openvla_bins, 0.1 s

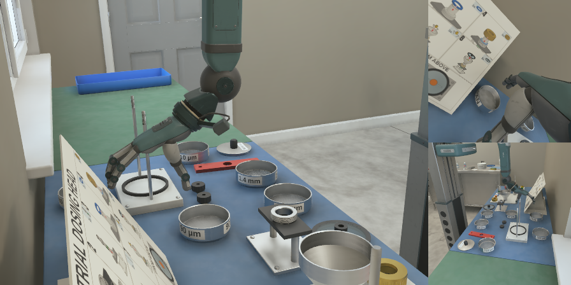R -121 83 891, -13 95 29, -97 -6 -23, 96, tips 16 -23 117, 21 117 118, 4 118 118. Base. Camera 494, -4 -94 -33

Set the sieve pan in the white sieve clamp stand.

112 135 128 129 130 123 255 128 128 128 128 128 128 128 128 128 128 128 128
